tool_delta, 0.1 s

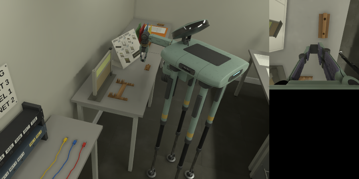R 164 1063 1954, 0 100 1, 97 0 -24, 23. Base. Camera 1188, 5 59 80, 100 -8 0

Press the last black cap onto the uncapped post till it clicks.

R451476482500499500490 B500500500
